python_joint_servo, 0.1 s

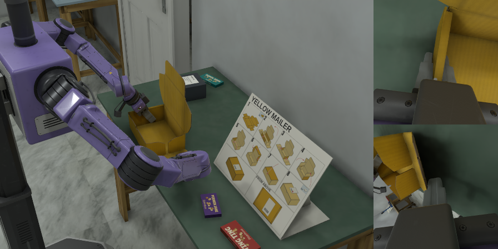R joints 35 71 107 98 -38 -46 9, 429 -229 41, 14 76 -64, -12 -63 -77, 0. L joints 69 43 71 105 -136 -61 97, 512 134 25, 53 -10 -84, -18 -98 0, 13. Torso joints 789. Base. Camera -231 -1333 1091, 44 70 -56, 84 -54 -1
right.servo_j([0.613, 1.232, 1.875, 1.713, -0.666, -0.800, 0.155])
right.gripper.move(0.000)
left.servo_j([1.204, 0.751, 1.242, 1.835, -2.369, -1.062, 1.687])
left.gripper.move(0.013)
torso.move(0.789)
base.move(0.000, 0.000, 0.000)

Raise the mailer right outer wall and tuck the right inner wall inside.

right.servo_j([0.613, 1.229, 1.875, 1.709, -0.664, -0.803, 0.154])
left.servo_j([1.184, 0.747, 1.244, 1.828, -2.422, -1.060, 1.722])
left.gripper.move(0.006)
